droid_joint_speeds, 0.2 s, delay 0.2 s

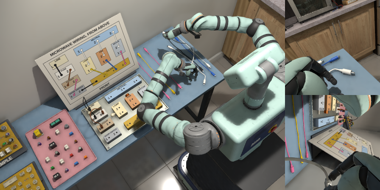R joints 76 47 -53 95 78 -52 -30, 630 -45 181, 76 2 -65, -3 100 0, 0, tips 7 30 105, 14 48 107, 6 38 54. L joints 64 26 -52 91 121 -89 11, 394 -50 42, -42 -1 -91, -3 100 0, 11, tips 12 -22 105, 13 -56 105, 5 -37 62. Torso joints 232. Base. Camera -118 554 1289, 42 -23 -88, -58 -81 -6

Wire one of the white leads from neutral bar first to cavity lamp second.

[-0.17, -0.32, -0.08, -0.62, 0.02, 0.43, -0.67, 1.00, 0.001, 0.007, -0.002, 0.001, -0.009, -0.001, 0.000, 0.000, 0.000, 0.00, 0.00, 0.00, 0.00, 0.00, 0.00, 0.00, 0.86, 0.000, 0.000, 0.000, 0.000, 0.000, 0.000, 0.000, 0.000, 0.000, 0.000, 0.000, 0.000, 0.00]
